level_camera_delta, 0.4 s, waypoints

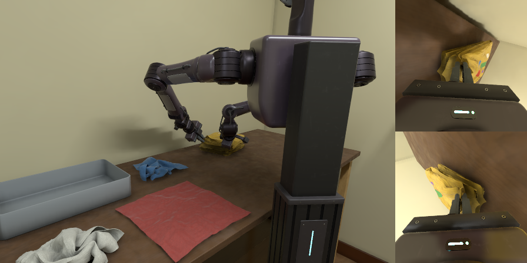R 176 406 1332, 11 61 78, -33 76 -55, 5. L 36 406 1416, 54 64 56, 33 -76 55, 6. Base. Camera 1271, 0 25 97, 100 -2 0

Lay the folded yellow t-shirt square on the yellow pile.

R498500496500500501495 L498499496499499501501 B500500500
